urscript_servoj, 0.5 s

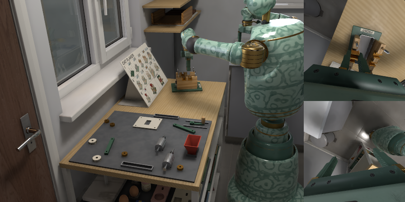R joints 115 101 -87 124 -131 133 -84, 324 -464 209, 1 0 -100, -86 50 0, 110. L joints 103 -4 -96 58 127 -104 128, 554 -52 122, 0 0 -100, -54 84 0, 23. Torso joints 264. Base. Camera -279 1610 772, 51 -75 -43, -84 -54 -5
servoj([2.0150, 1.7566, -1.5264, 2.1716, -2.2920, 2.3190, -1.4633]) # right
rq_move(0) # right
servoj([1.7892, -0.0758, -1.6727, 1.0192, 2.2210, -1.8147, 2.2292]) # left
rq_move(202) # left
set_torso([0.264])
set_base([0.000, 0.000, 0.0000])

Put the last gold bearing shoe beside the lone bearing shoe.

servoj([1.7680, -0.0716, -1.6719, 1.0205, 2.1992, -1.7950, 2.2096]) # left
rq_move(255) # left
set_base([0.000, 0.000, -0.0001])
